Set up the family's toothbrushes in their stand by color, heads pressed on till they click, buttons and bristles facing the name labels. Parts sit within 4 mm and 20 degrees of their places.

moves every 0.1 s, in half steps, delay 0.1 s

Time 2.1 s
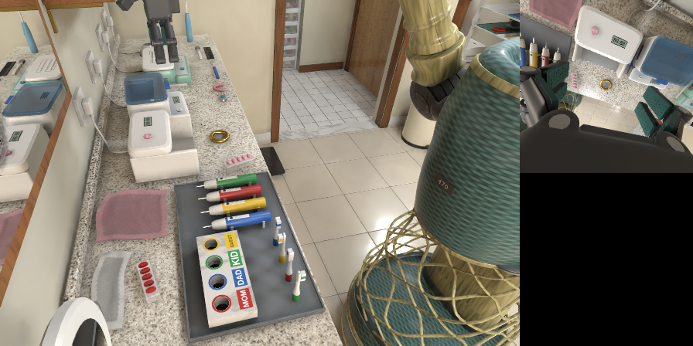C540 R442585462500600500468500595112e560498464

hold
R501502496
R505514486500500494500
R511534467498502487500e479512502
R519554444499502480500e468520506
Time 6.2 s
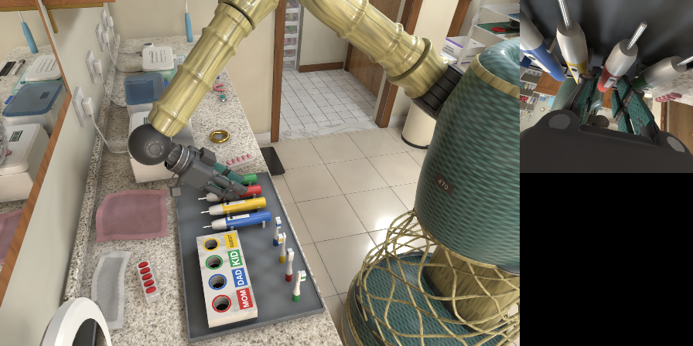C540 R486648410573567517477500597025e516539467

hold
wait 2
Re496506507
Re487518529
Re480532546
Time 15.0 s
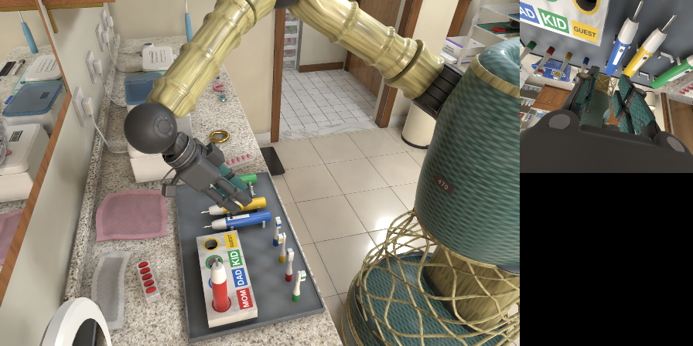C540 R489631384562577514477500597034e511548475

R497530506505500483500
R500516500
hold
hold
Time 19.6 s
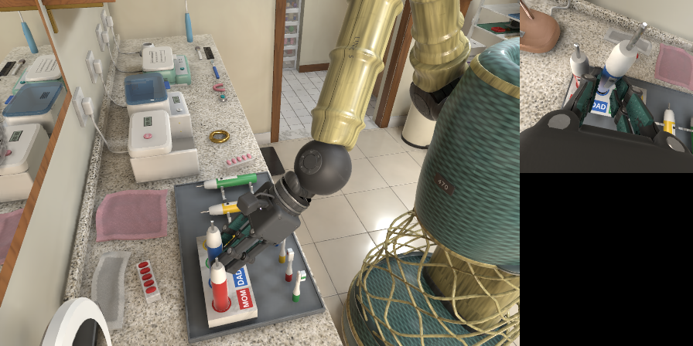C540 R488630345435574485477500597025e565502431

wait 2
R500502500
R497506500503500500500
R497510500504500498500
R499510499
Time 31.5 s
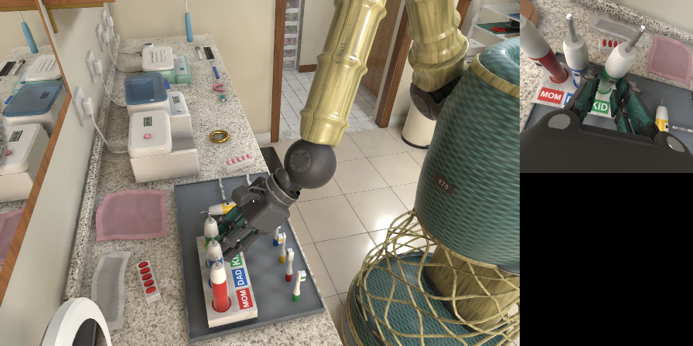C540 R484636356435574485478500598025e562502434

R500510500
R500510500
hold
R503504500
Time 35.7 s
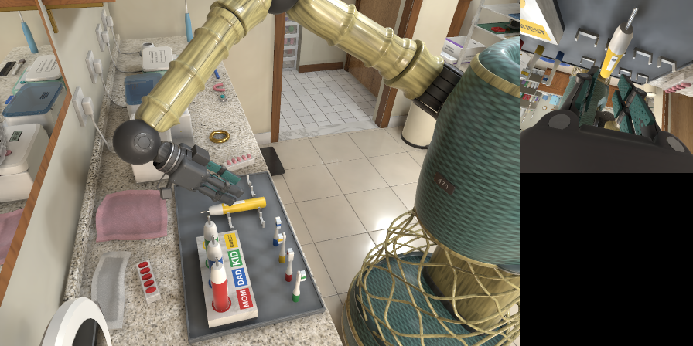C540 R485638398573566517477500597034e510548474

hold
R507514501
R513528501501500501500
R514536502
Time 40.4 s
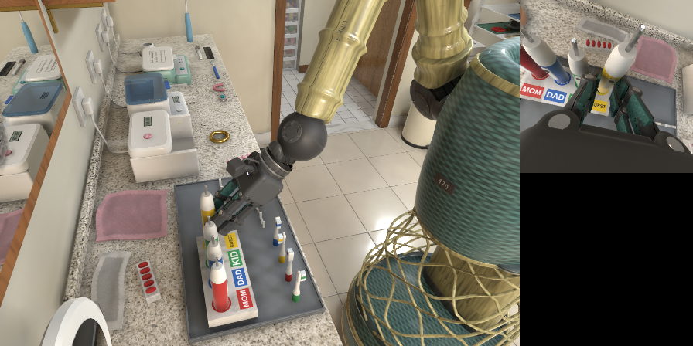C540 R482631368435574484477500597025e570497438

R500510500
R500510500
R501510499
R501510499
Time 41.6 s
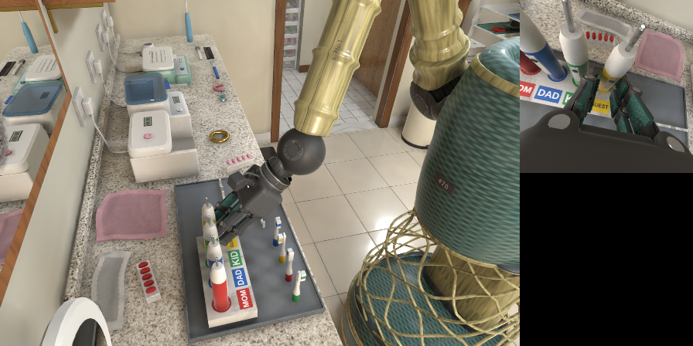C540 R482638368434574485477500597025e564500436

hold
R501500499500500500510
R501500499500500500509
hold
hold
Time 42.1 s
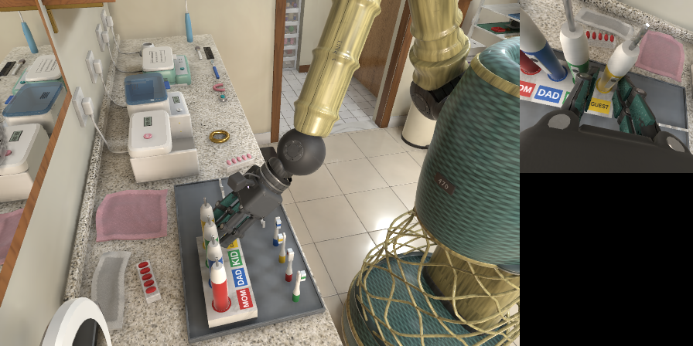C540 R482638368434574485477500597035e564500436

hold
hold
hold
hold
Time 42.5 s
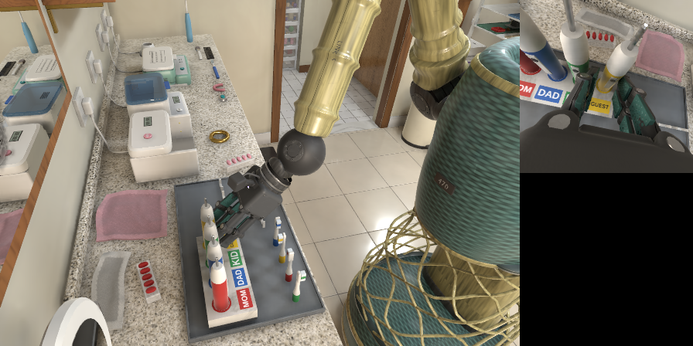C540 R482638368434574485477500597034e564500436

hold
R516492503500502497500
R533482508500504497500
R556470513501508496500
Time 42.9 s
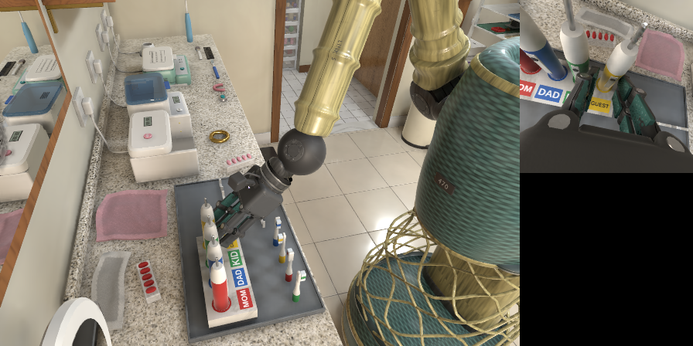C540 R483638368435574485478500598034e565499436

R566462517501514493497e564468512
R559452516499526489500e527476551
R545446516496538483500e475492590
R532444515496546478500e450504600
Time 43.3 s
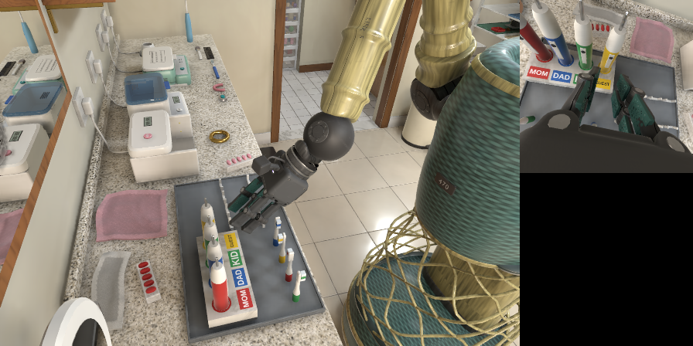C540 R496629371437577492489501599031e575493441

R523436516494556471500e453510582
R519432512491566468496e467510554
R517444510487570467500e473510532
R517464510486570468500e473512521
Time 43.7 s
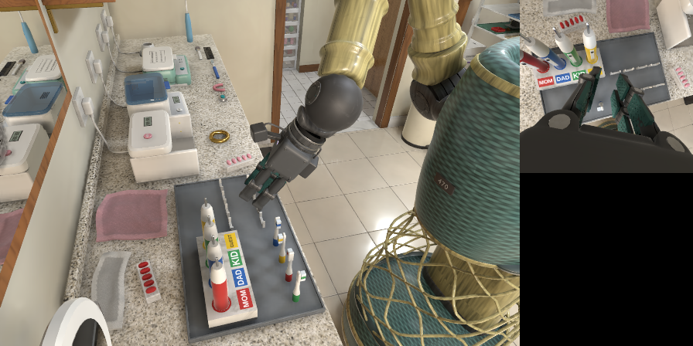C540 R501616374454588511530504595027e567494458

R519488509482570470500
R523512507479570473500
R524536506476568476500e474514517
R524552506475564480500e471516520
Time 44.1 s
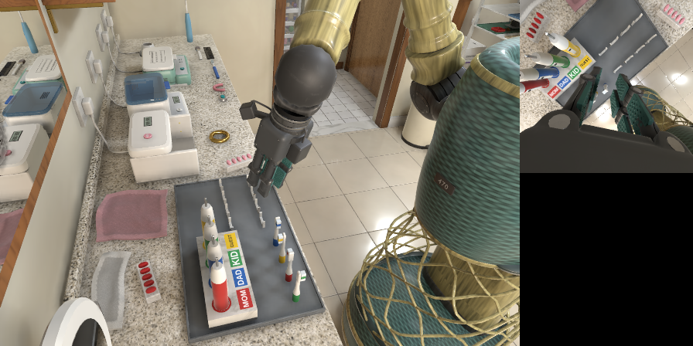C540 R506612376482597515575503566027e562496462

R520558508478556483500e474514517
R514554505484544488500e479512511
R508542500490528493500
R503528500493514496500
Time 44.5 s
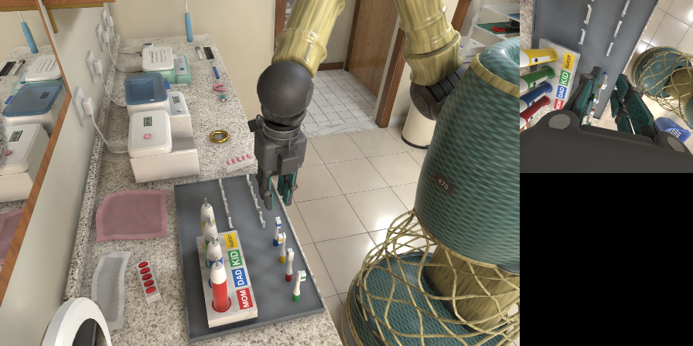C540 R510624378499600503596500529027e557499465

R501512501
hold
hold
R501512496500500503500
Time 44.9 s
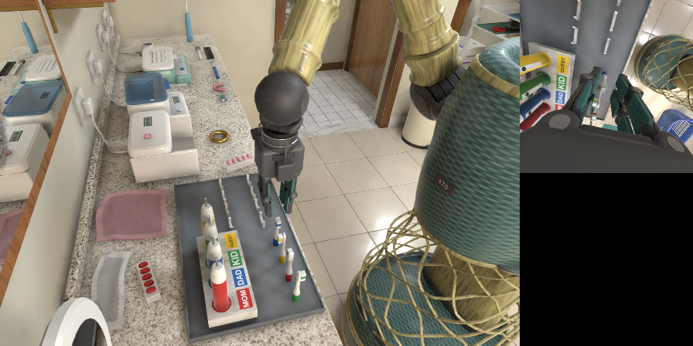C540 R510628378501600500597499523027e556500465

R503526494
R503536494
R501538496e485510481
R500532497e485510487
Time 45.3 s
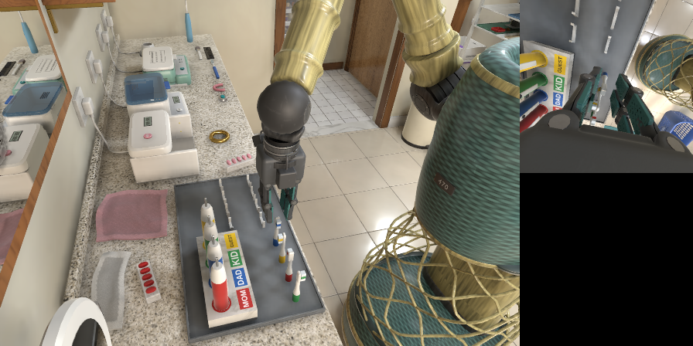C540 R511633377500600500597500523027e555501462

R500522500e491506492
Re496502496
R500502500
hold
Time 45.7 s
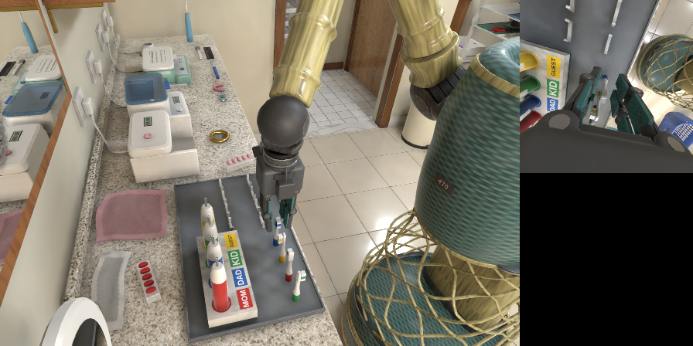C540 R511638377500600500597500523027e553502460

R500500500500500500473
hold
hold
hold
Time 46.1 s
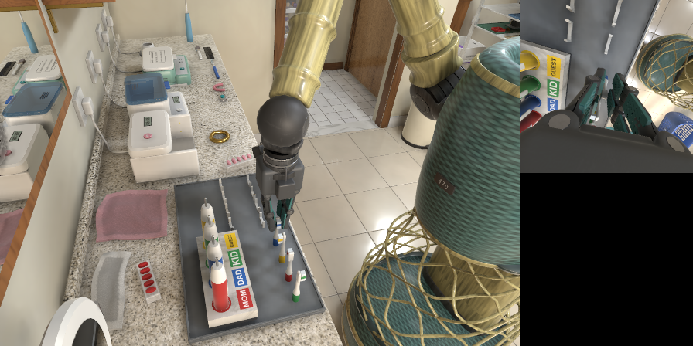C540 R510638377500600500597500523010e553502460

hold
hold
R500482500
R500460500500498500500
R498432496500490500500e514490535
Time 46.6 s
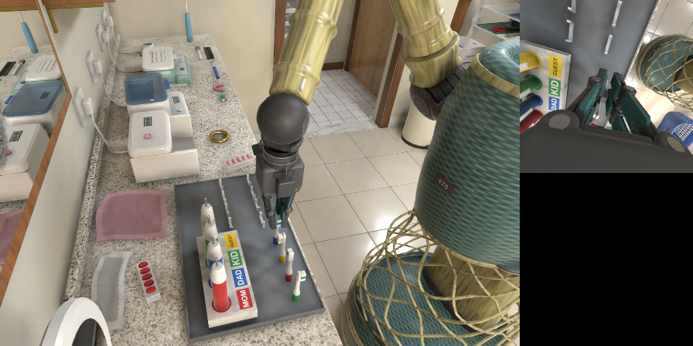C540 R510635377500600500597500523010e553502460

R492414490500476500500e508494545
R485404481501450499500e488506549
R475400471501430499500e468520547
R466406461501422499500e456530530
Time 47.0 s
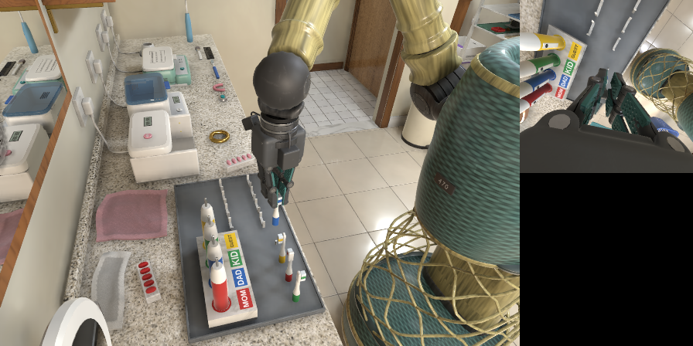C540 R508616374500600500587500549010e554501469

R459414450500420500500e449536508
R452426434501418501500e444542481
R444436422501418501500e440548459
R438444414501420499500e439552439
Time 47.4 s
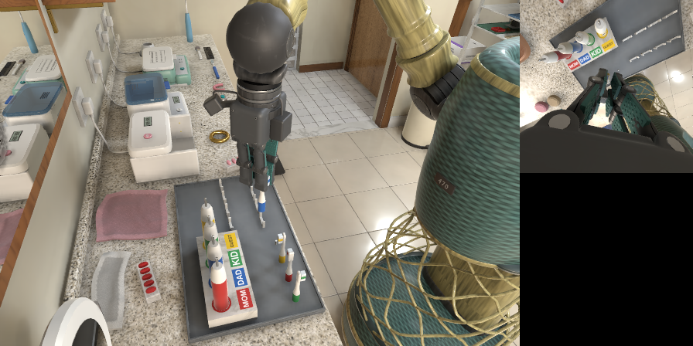C540 R499598362499600500544500590010e544508472

R433452413501422499500e444554428
R433472428500432500500e452554434
R438492449499446501500e459548450
R453506474499462501500e472536472
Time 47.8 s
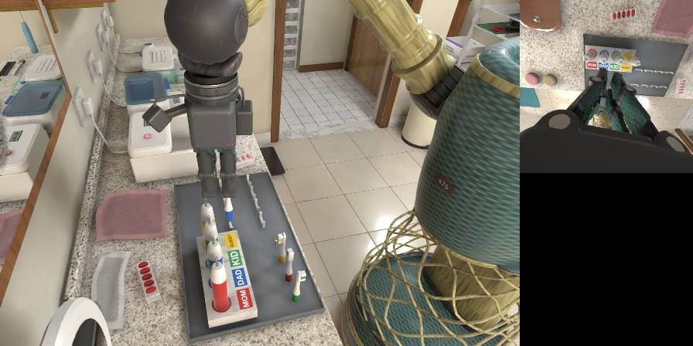C540 R484589346501600501492499600010e532520458

R475516488499478501500e482522487
R491518495e490512496
R497512497
hold
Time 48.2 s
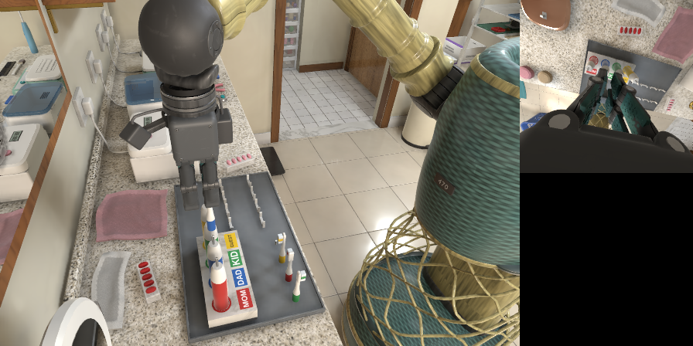C540 R479592343500600500478500598010e528525454

hold
hold
R501502499
R500508500
R500512500
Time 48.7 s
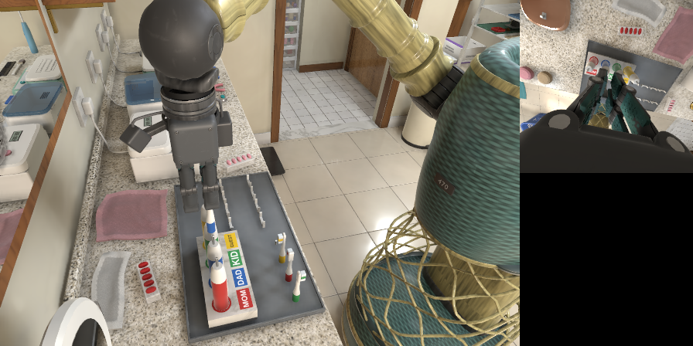C540 R479593343500600500478500598010e527525454

R500512500
R503510500
R503510500
R500510500
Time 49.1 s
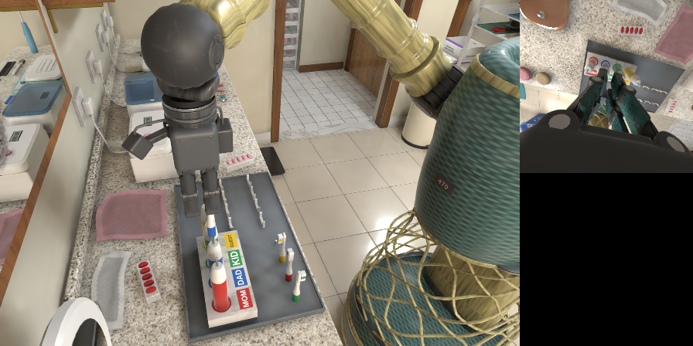C540 R480595343500600500478500598010e527526454

R499512499
R500512500
R500510500
R500508500
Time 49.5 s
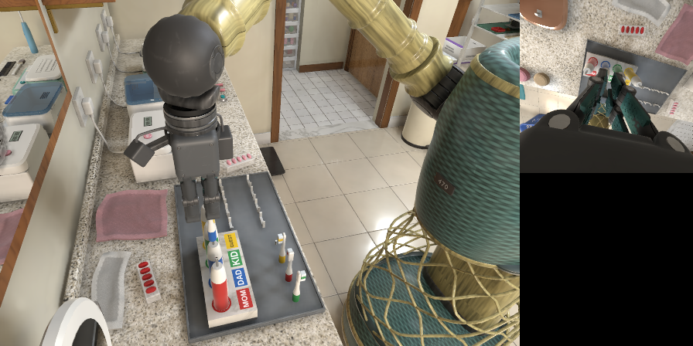C540 R479598343500600500478500598010e527526454

R500512500
R501514499
R501512499
R500512500e493508502
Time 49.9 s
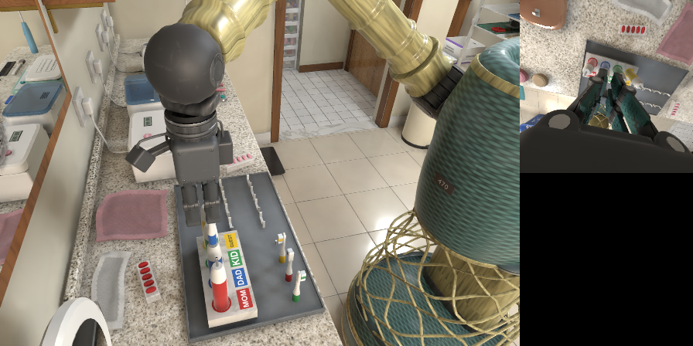C540 R479600343500600500478500598010e526527454

R500514500
R500516500500498500500
R501516499
R501520499
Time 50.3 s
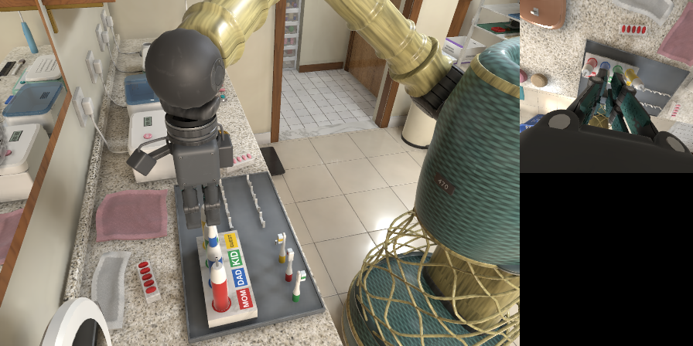C540 R479602343500600500477500597010e525528454

R499522499
R499524499
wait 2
R499512499
R499504499500500500516
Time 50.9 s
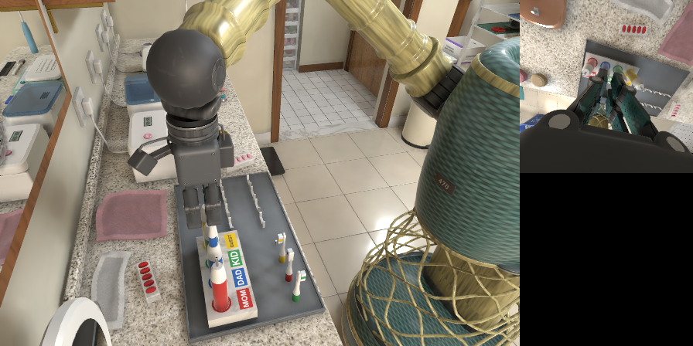C540 R480602343500600500477500597010e525528454

R500502500
R501502499501500501500
hold
hold
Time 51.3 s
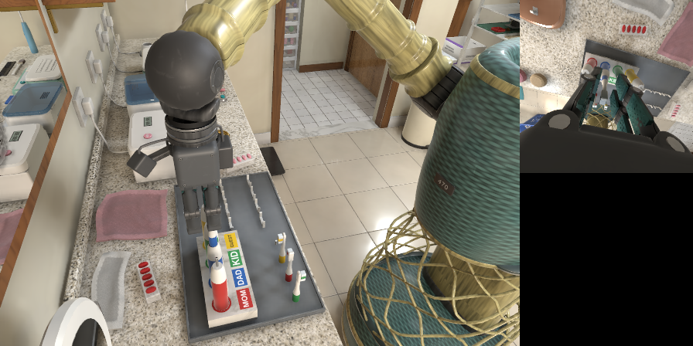C540 R479602343500600500477500597026e526528454

hold
hold
R500484500
R503464500e504494504
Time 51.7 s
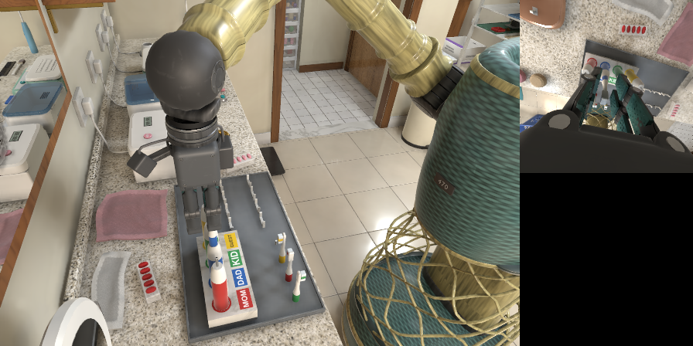C540 R479602343500600500477500597026e526528453

R508442500e510486504
R517432499e519478503
R555452493e527470506
R593486487e530466511
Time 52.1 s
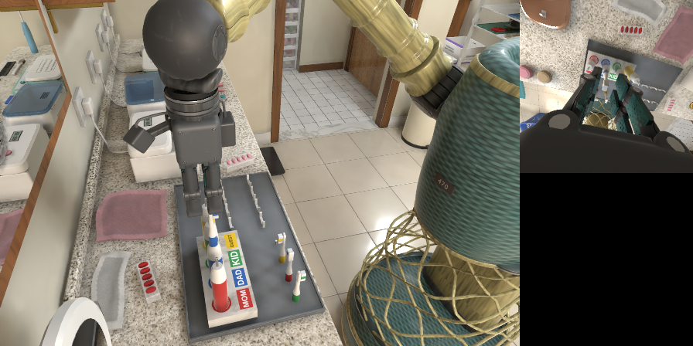C540 R481591343500600500477500597026e528524454

R603524488e525472512
R593554490e515484508
R568582491
R549600493e488512492
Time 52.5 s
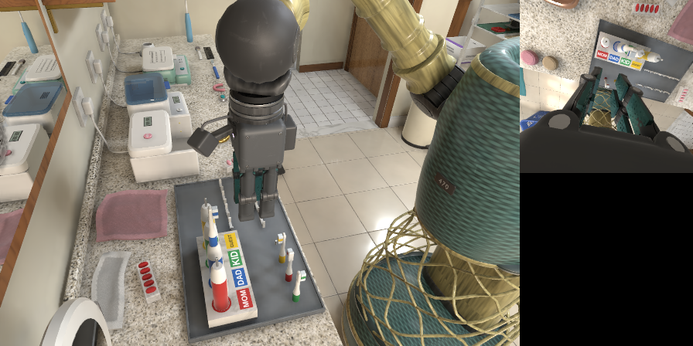C540 R501594341499600500477499597026e534519456

R544606494499500499500e483518490
R542600495e487518485
R538582497499500499500e491514483
R530568497e491514483
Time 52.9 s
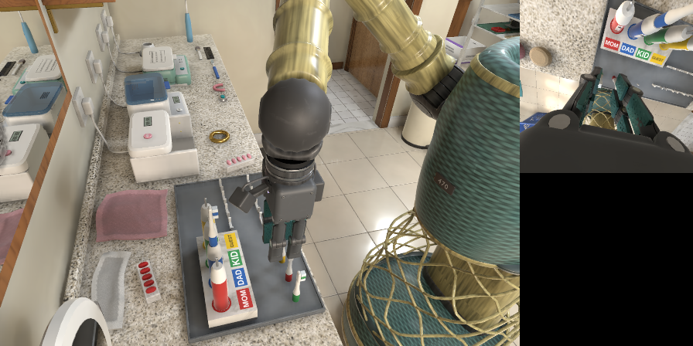C540 R512616340499600500477500597026e531521453

R515550498
R506532500
R503512500
hold
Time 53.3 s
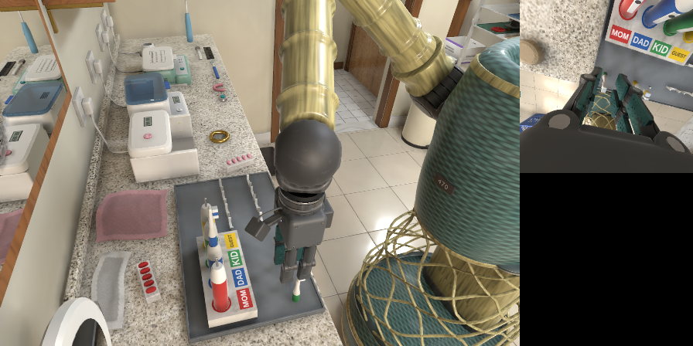C540 R516628339500600500477500597026e530523450

R500500500
hold
R500502500
R503512500
R506526503
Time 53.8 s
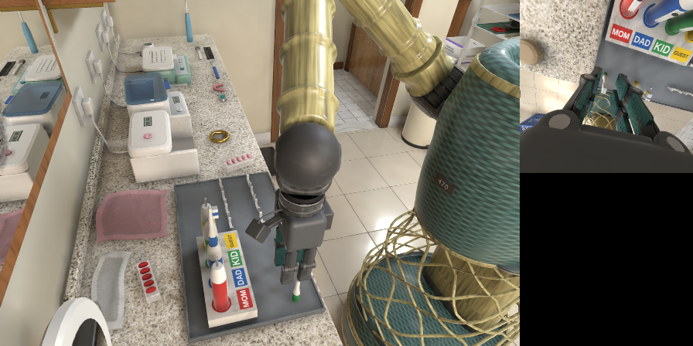C540 R516629339500600500477500597026e530524450

R506534503
R503536503500498500500e488516492
R501530501e487516494
R500524500
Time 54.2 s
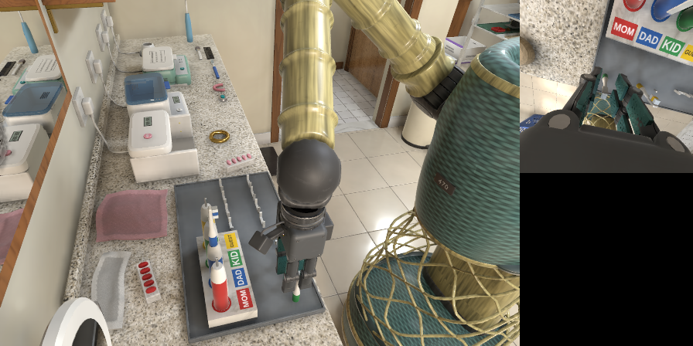C540 R517636340500600500477500597026e529525448

hold
R501502499
hold
R500500500500500500474
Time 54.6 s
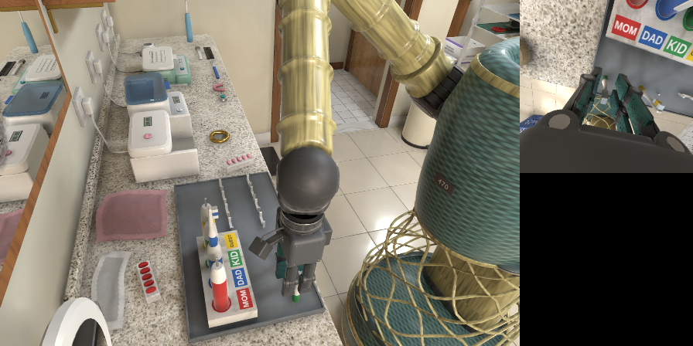C540 R517638340500600500477500597026e528527448

hold
hold
hold
hold
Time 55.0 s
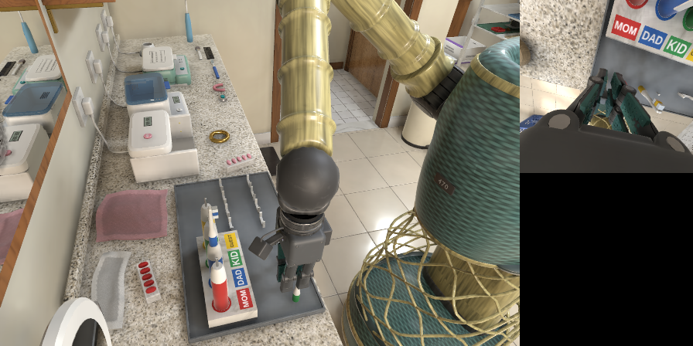C540 R517638340500600500477500597010e528527448

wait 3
R500482500
R500462500
R497440500e512484516
R493424502e512482522
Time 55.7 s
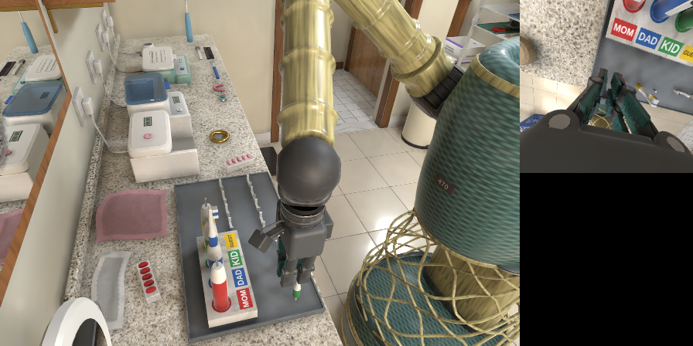C540 R517632340500600500477500597010e529525449

R480406507e514478529
R468396511e514478532
R454398521e510484533
R440406527e506490532
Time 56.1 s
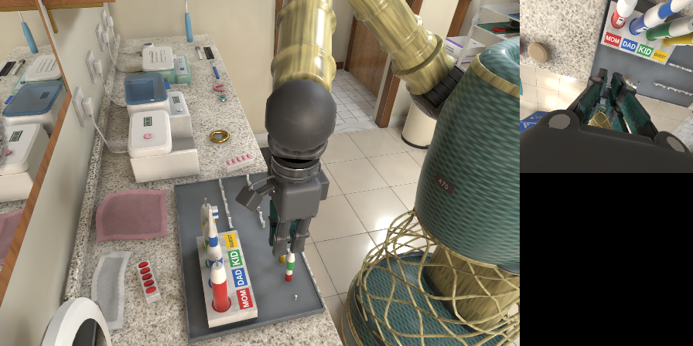C540 R511612342500600499477501597010e532521455

R428420535503500500500e499498531
R419434542e493504531
R412448544e489508527
R411456541e487512520
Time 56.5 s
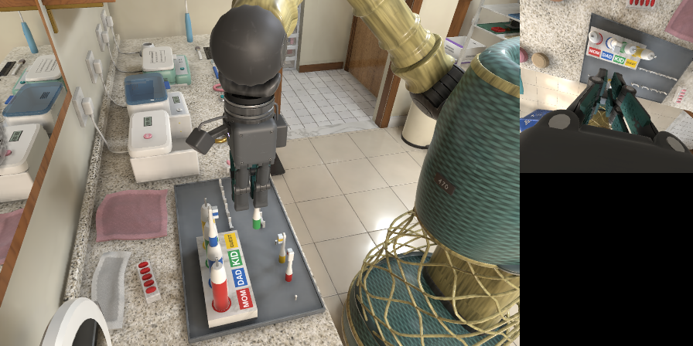C540 R495595350500600500476500597010e532520463

R419474524e486516504
R431492508e484520488
R455508499
R477518495
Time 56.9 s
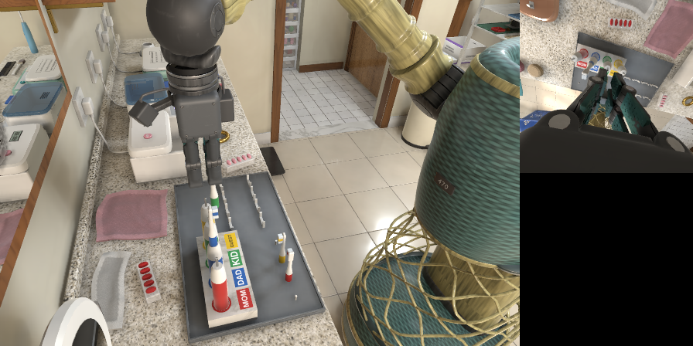C540 R478590354501600500476500597010e528523464

R493516496
R500510497
hold
hold
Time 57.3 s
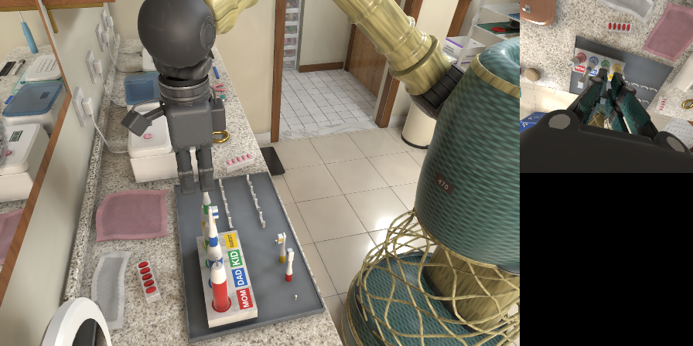C540 R476594354500600501477499597010e527525463

R500500500
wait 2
R501504501
R501508501
R501510501
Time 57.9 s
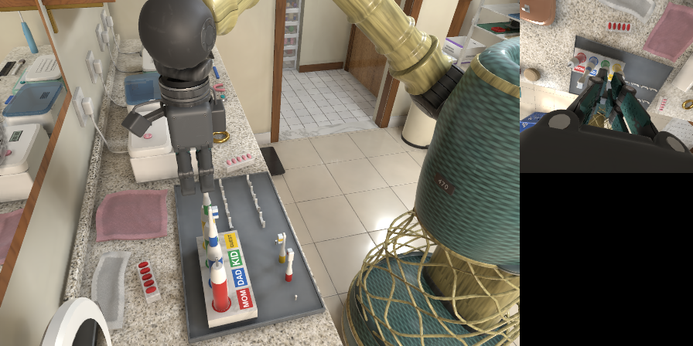C540 R476594354500600500477499597010e527525463

R501512501
R500512500
R500510500
R500510500
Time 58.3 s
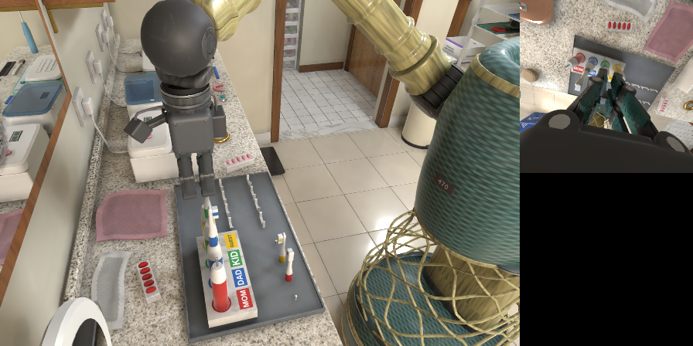C540 R476597354500600501477499597010e526526463

R500512500
R500512500
R500512500
R500512500
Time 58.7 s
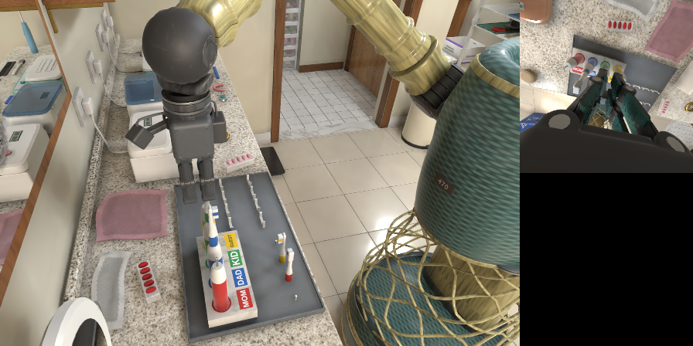C540 R476599354500600500476500597010e526526463

R500512500e492508503
R500512500
R500514500
R501516499
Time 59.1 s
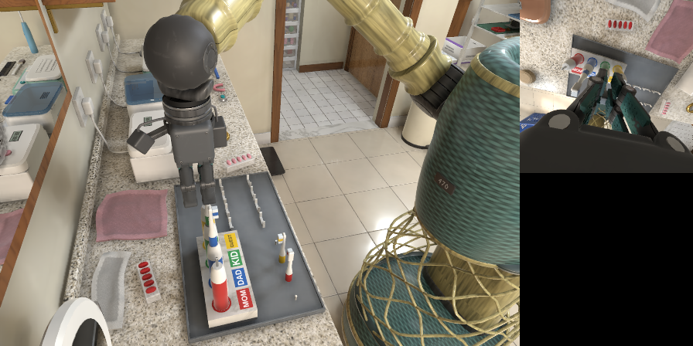C540 R476601354500600500477500597010e525527463

R500514500
R500512500
hold
hold
R500508500
